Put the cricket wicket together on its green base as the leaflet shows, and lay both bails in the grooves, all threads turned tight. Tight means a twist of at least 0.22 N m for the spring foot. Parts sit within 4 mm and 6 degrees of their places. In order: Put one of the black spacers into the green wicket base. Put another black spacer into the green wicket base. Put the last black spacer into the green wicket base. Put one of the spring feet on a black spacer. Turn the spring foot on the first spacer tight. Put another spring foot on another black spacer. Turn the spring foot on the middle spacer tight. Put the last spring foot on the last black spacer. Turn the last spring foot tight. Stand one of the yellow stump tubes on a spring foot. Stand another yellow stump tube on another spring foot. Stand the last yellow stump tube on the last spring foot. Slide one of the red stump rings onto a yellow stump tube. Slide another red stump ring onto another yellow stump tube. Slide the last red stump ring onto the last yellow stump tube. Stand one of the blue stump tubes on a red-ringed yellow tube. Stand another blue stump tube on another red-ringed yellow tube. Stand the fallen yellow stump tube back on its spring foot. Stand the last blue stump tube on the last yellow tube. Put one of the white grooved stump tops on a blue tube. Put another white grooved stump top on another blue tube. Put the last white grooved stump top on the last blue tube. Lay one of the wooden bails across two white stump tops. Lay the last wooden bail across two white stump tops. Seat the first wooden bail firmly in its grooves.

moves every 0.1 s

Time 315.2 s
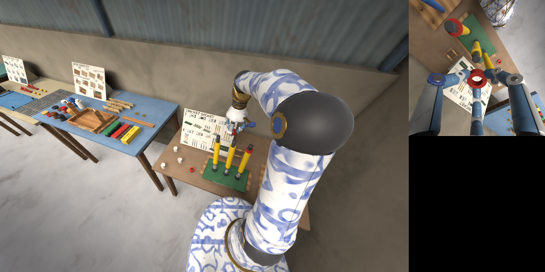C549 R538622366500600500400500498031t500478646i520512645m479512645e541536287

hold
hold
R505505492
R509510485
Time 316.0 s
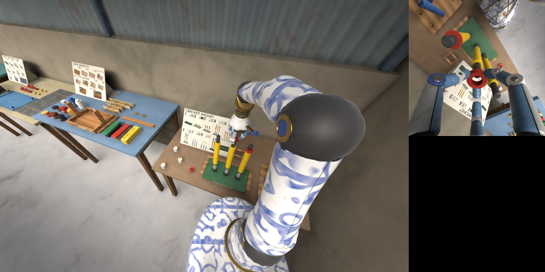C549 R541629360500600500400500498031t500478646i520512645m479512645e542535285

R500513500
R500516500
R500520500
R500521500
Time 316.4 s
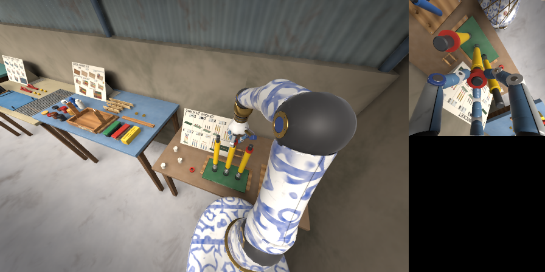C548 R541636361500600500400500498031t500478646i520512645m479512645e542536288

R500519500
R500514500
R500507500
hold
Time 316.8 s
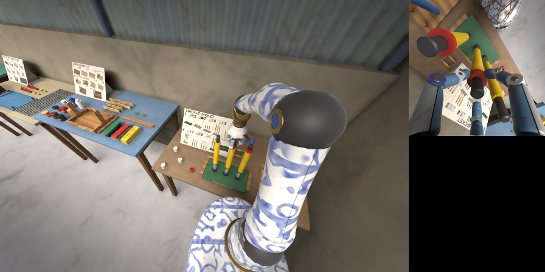C548 R541642361500600500400500498031t500478645i520512645m479512645e542537291

hold
R500500500t500515493i480489490m519488490
Rt500505498i493496497m507496497
Rt500499500i501500500m499500500
Rt500499500i501501500m499501500
R500500500t500498500i501501500m499501500
Rt500498500i501501500m499501500
Rt500494500i505503500m495503500
Rt500488500i511506500m490506500
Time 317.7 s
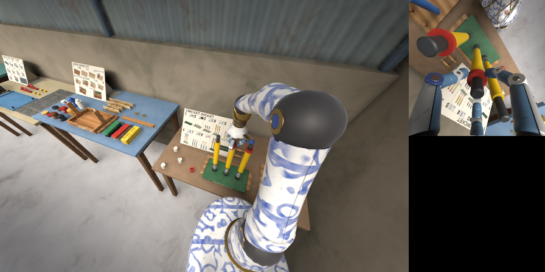C548 R541642360500600500400500498039t500473646i523514646m476514646e542537291

Rt500489501m491505501
hold
R500499500
R500491500t500499500
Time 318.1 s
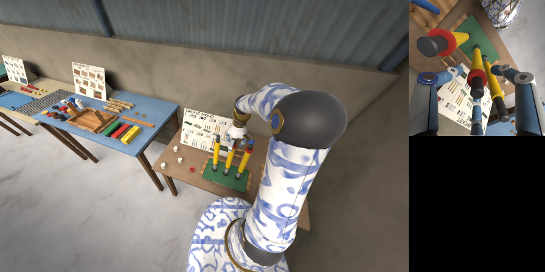C548 R541642360500600500400500498060t500463647i532519646m467519647e542537290

R500481500t500499500i501500501
R500470499
R500462500
R492459501500499500500
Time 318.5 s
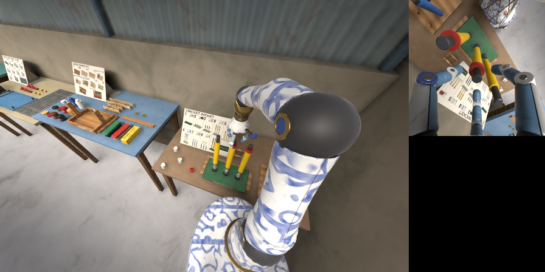C548 R541631360500600500400500498061t500462647i534519647m467519647e542535285

R482460502
R470464504499498500500
R461468506499498500500
R454476507499498500500
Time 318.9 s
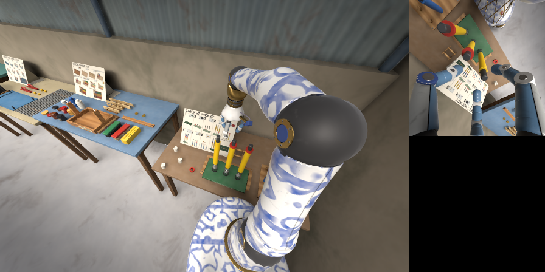C548 R530615362500600500400500496061t500462647i533519647m467519647e540535283

R449485507500498500500
R448498508500498501500
R449510508500498501500
R454523507500497501500
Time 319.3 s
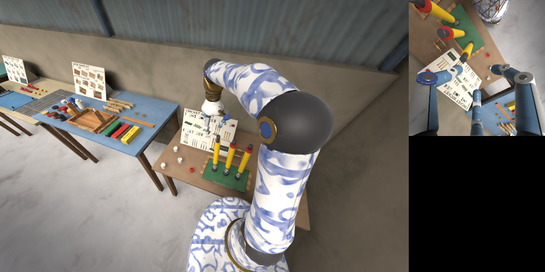C548 R508613365500600500400500493061t500462647i533519647m467519647e535537289

R459532506
R466540505500498500500
R472545504500497500500
R477548504e485512518
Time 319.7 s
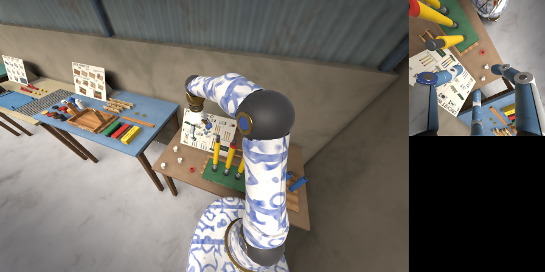C548 R493629367501600499401501489061t500462647i533519647m467519647e529542299

R480550503501498501500
R483552503501498501500
R487553502501497501500
R490554502
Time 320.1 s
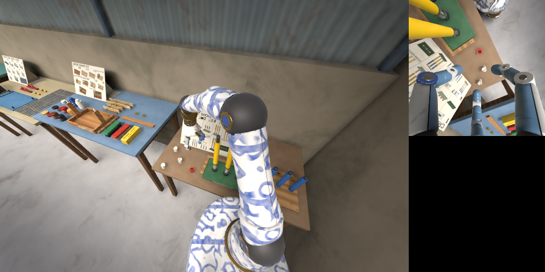C548 R485651368500600499401500486061t500462647i533519647m467519647e523549308

R492553502501498500500
R493554502501498500500
R494555501501497500500
R495554501501497501500
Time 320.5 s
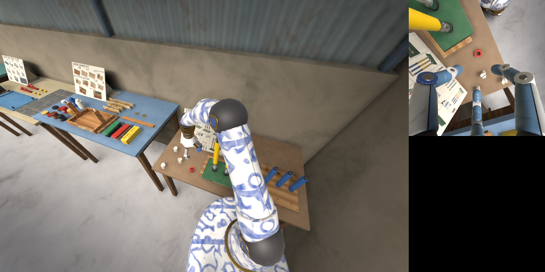C548 R482674369501600499402501482061t500462647i533519647m467519647e517559317

R496554501
R497554501501498500500
R498555500500498500500
R499553500500498500500
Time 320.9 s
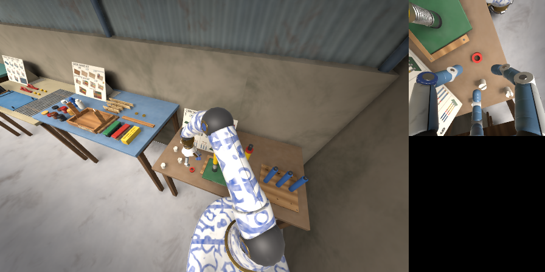C548 R480696369501600499402500479061t500462647i533519647m467519647e512572326

R500551501501498501500
R500542501
R501531500
R501518500
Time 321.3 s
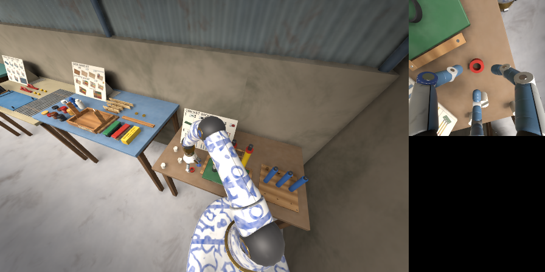C549 R480714369500600499403500478061t500462647i533519647m467519647e509585332

hold
hold
hold
R500508500t500502500i498499500m502499500
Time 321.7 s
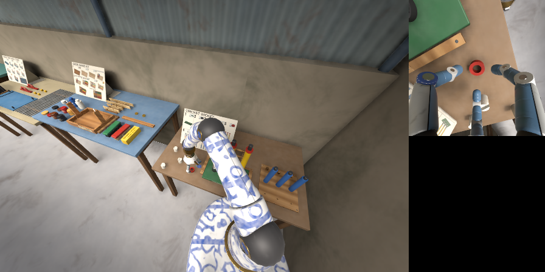C548 R480716369500600500403500478061t500462647i533519647m467519647e509586332

R500517499t500505500i495497500m504498500
R500520499t500505500
R500517500t500505500i495497500m504497500
R500514500t500505500i495497500m504497500
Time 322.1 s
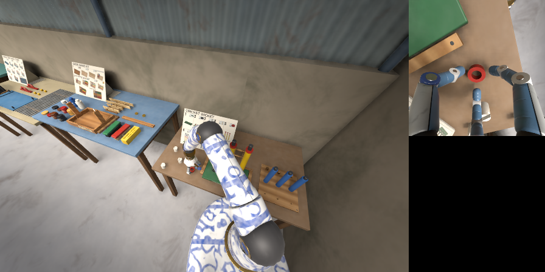C548 R480723369500600500403500478051t500467647i529516647m471517647e507592334

R500511500t500505500i495497500m504497500
R501507500t500505500i495497500m505498500
R501503500t500505500i495497500m505498500
Rt500505500i495497500m505498500
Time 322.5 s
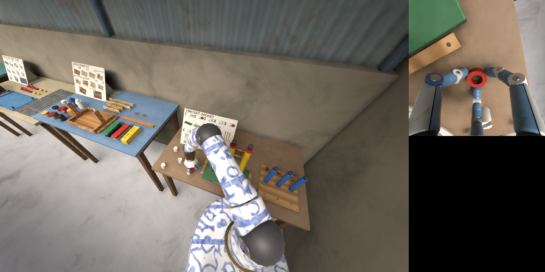C548 R480727369500600500403500478038t500473647i523513647m476514647e507595334

R500500500t500505500i495497500m504497500
Rt500501500i499499500m504497500
Rt500508497i489494495m510494496
R500499500t500516492i479488488m520488489
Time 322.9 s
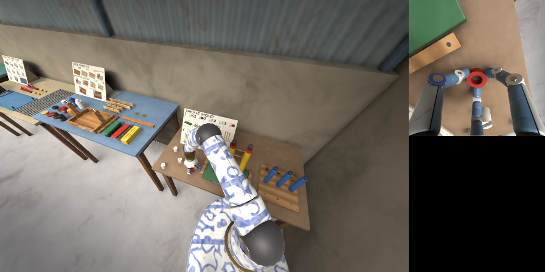C548 R480727369500600500403500478032t500476647i521512647m479512647e507595334

R500490500t500523488i471484481m527484482
R500478500i472484482m527485483
R500464500i473484483e503471491
R499454501t500521490m526485484e504464487
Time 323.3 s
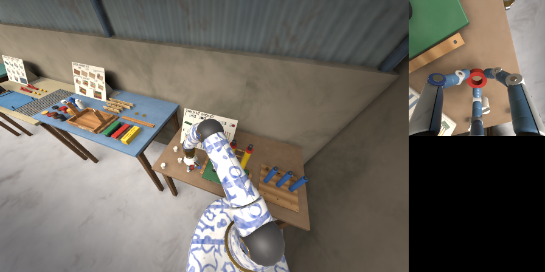C549 R480716369499600500403500478030t500477646i520511646m480512646e508588332

R499447501
R500445501
R501443502
R501444502
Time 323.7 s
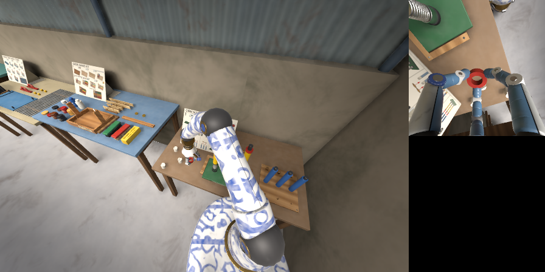C548 R480692370499600501403500478030t500477646i520511646m480512646e512571325

R501443502
R503443501
R503443501
R504443502
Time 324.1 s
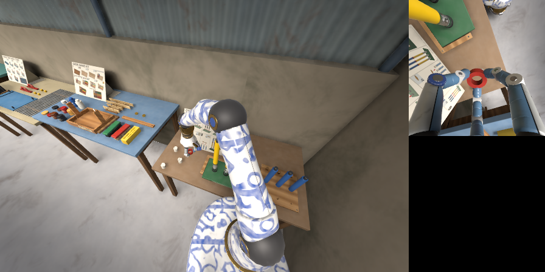C548 R481669371500600501403500478030t500477646i520511646m480512646e518558317

R506443502
R507443502
R508443502
R510445502
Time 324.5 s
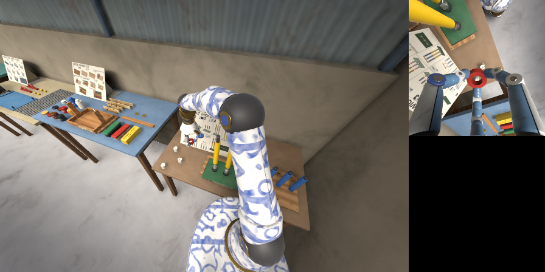C548 R484645371500600501403500478030t500477646i520511646m480512646e523549309

R513446502
R517446502
R523448501
R529453501
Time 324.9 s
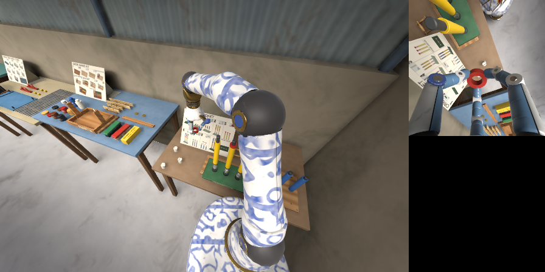C548 R492623372500600501403500478030t500477646i520511646m480512646e528543302

R534465501
R538479501
R542497501
R542510500
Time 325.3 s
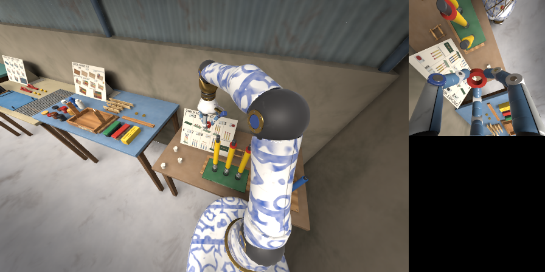C548 R508617372500600500403500478030t500477646i520511646m480512646e534540297

R534517500
R524516500
R512510500
R504504500
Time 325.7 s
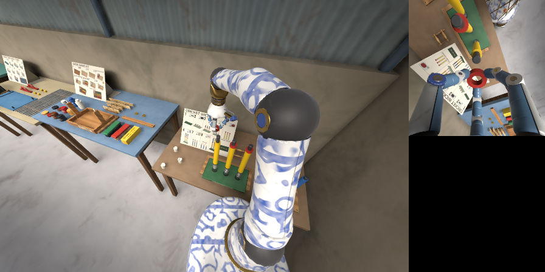C549 R517622372500600500403500478030t500477646i520511646m480512646e537539296

hold
hold
R506505494
R511510488t500520490i474486484m525485484
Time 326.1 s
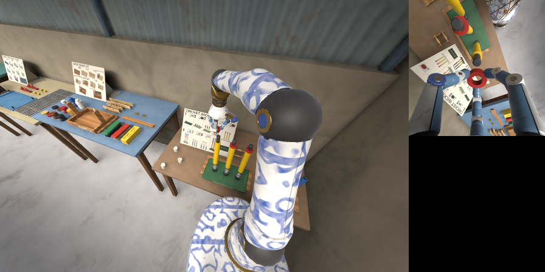C549 R519624371500600500403500478030t500477646i520511646m480512646e538539295

R511514489
R506515494
R502515498t500520491i474486485m524485485
R501513500
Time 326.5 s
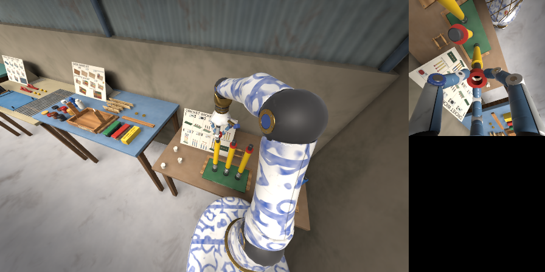C549 R521630368500600500403500478030t500477646i520511646m479512646e539538294

R500514500
R500516500
R500519500
R500521500
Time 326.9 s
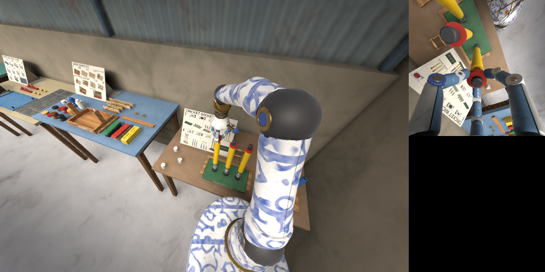C548 R521638368500600500403500478030t500477646i520511646m479512646e539540296

R500519500
R500513500t500519491i475486486m524486486
R500507499
hold
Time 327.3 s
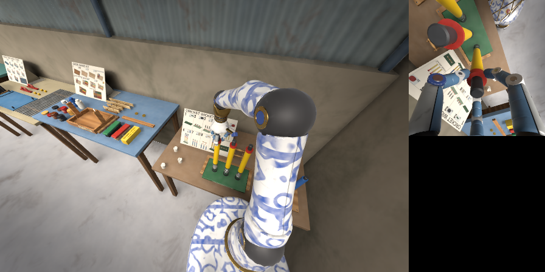C548 R521642368500600500403500478030t500477646i520511646m479512646e538541299

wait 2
R501500500t500510496i487492494m513493494
Rt500499500i499500500m501500500
R500500500i501500500m499500500
Rt500499500i501501500m499500500
Rt500498500i501501500m499501500
Rt500498500i502501500m498501500
Rt500491500i508505500m492504500
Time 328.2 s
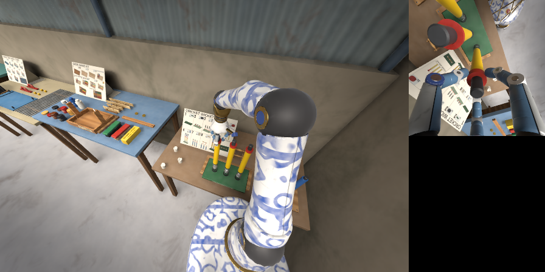C548 R521642368500600500403500478037t500474646i522513647m477513646e538541298

Rt500488500i511506500m490506500
R500499500
hold
Rt500501500i500501500m501500500
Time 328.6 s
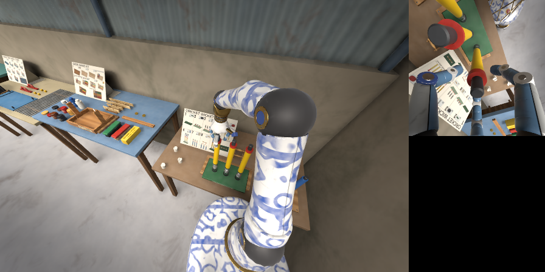C548 R521642368500600500403500478059t500462646i532519647m467519647e538541298

R500491500i499499500m501499500
R500481500
R500470500
R501463500
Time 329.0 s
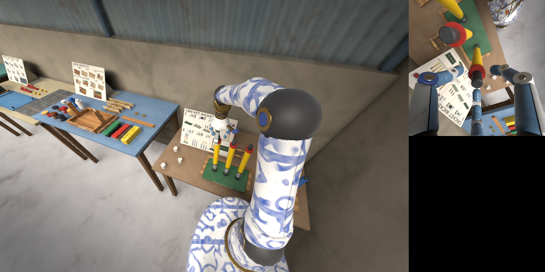C548 R521635368500600500403500478057t500464646i532518647m468518647e539539295

R506465503
R513473508
R524484516499501500500
R535492523500502500500
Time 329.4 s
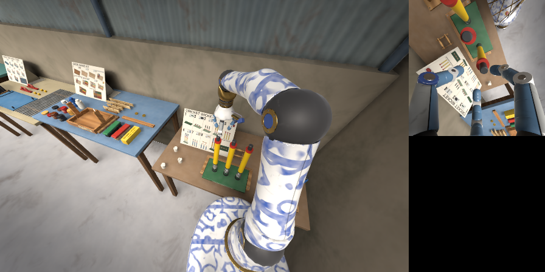C548 R526623372500600500402500478056t500464646i532518647m468518647e540539294

R544500525500502500500
R547506524500502500500
R549511521500503500500
R550515518501503500500
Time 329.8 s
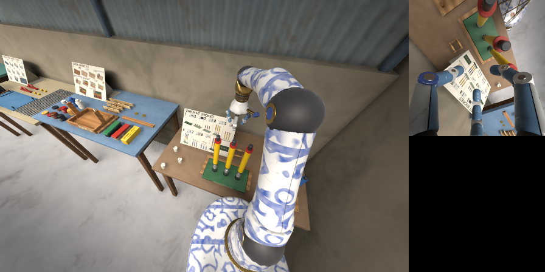C548 R546625382499600499402499482056t500464646i532518647m468518647e546543303

R550518512501503499500e513510515
R550520507501503499500
R549522499500503499500
R548523493500503500500
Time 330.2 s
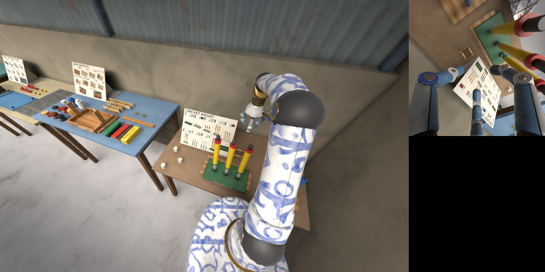C549 R567633385500600499401500486056t500464646i532518647m468518647e553548308

R545525486501503500500
R542526480501503499500
R539527474500503499500
R537527470500503500500
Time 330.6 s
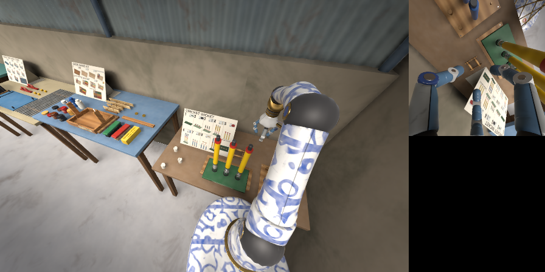C548 R585645377500600500401500490056t500464646i532518647m468518647e560548307

R534528467500503500500
R531528465500503499500
R528529464500503499500
R525529464
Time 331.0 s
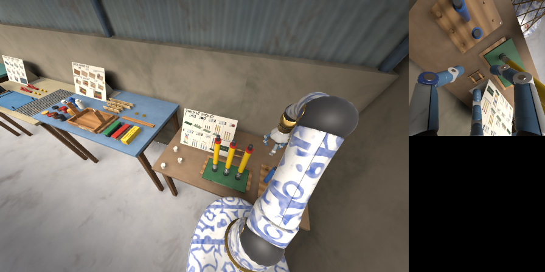C548 R599657363500600500400500494056t500464646i532518647m468518647e566548304

R523531464500502500500
R520533466500503500500
R514530475
R508525486
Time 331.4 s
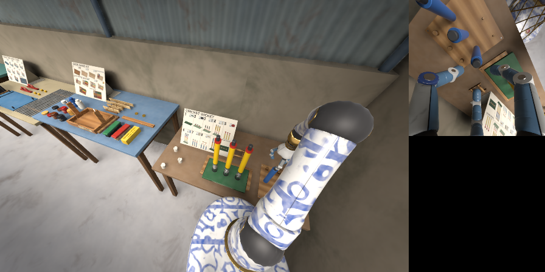C548 R607670349499600500400499497056t500464646i532518647m468518647e573550302

R504515494500501499500
hold
hold
hold
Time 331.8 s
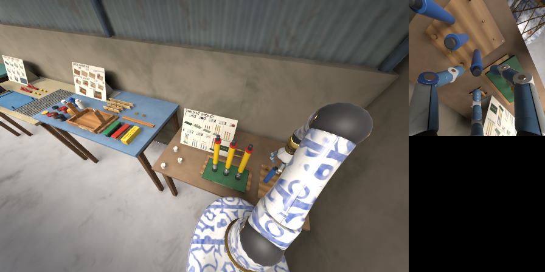C548 R608674348500600500400500498056t500464646i532518647m468518647e574551303

R500510501t500501500i498499500m501499500
R500521502t500504500i495498500m504498500
R500526502t500504500
R500524501t500504500i495498500m504498500
